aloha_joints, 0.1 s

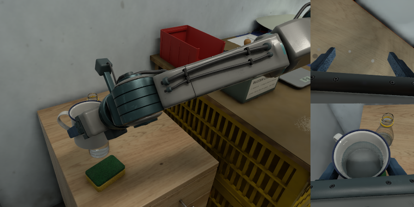R joints 13 33 57 -15 -57 -96, 535 -724 208, 18 -71 -68, -98 -19 -6, 81. L joints 31 0 91 0 -95 -151, 712 238 437, 45 0 -89, 44 -87 22, 110. Torso joints 892. Camera 658 -304 569, -47 -67 -58, -83 55 5
[0.544, -0.002, 1.589, -0.002, -1.666, -2.628, 1.00, 0.231, 0.570, 0.998, -0.265, -0.990, -1.681, 0.74, 0.892]

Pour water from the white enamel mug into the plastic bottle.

[0.541, -0.001, 1.597, -0.001, -1.670, -2.628, 1.00, 0.283, 0.629, 0.941, -0.061, -0.926, -1.701, 0.65, 0.892]
